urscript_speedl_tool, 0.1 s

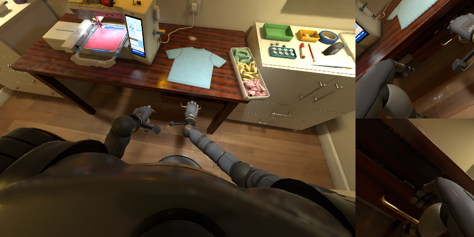R 79 727 410, 10 83 55, 15 -56 81, 36, tips 15 21 124, 21 72 125, 4 72 125, -12 73 122, -28 75 109. L -141 568 246, 0 100 1, -19 1 -98, 96, tips 15 12 123, 21 -106 124, 4 -106 125, -13 -107 122, -28 -104 102. Base. Camera 802, 0 91 42, 100 0 0

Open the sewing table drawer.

speedl(in_tool([0.004, -0.003, 0.043, 0.00, 0.00, 0.00]), a=5) # right
rq_move(160) # right
set_thumb([0.000, 0.000, 0.000]) # right
set_index([0.000, 0.000, 0.000]) # right
set_middle([0.000, 0.000, 0.000]) # right
set_ring([0.000, 0.000, 0.000]) # right
set_little([0.000, 0.000, 0.000]) # right
speedl(in_tool([0.000, 0.000, 0.000, 0.00, 0.00, 0.00]), a=5) # left
rq_move(0) # left
set_thumb([0.000, 0.000, 0.000]) # left
set_index([0.000, 0.000, 0.000]) # left
set_middle([0.000, 0.000, 0.000]) # left
set_ring([0.000, 0.000, 0.000]) # left
set_little([0.000, 0.000, 0.000]) # left
set_base([0.000, 0.000, 0.00])
